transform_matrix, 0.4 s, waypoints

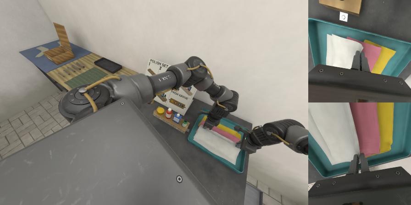R 624 -109 50, 11 3 -99, 95 28 11, 8. L 568 91 49, 0 0 -100, 96 29 0, 2. Base. Camera 98 60 708, 39 49 -78, 79 -62 0
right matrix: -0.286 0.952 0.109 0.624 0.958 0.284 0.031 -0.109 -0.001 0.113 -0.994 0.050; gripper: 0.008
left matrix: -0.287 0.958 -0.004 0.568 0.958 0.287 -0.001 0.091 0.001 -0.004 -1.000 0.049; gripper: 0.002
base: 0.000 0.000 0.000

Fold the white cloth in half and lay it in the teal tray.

right matrix: -0.282 0.952 0.120 0.635 0.960 0.280 0.034 -0.106 -0.001 0.124 -0.992 0.039; gripper: 0.005
left matrix: -0.285 0.958 0.001 0.579 0.958 0.285 0.000 0.094 -0.001 0.001 -1.000 0.040
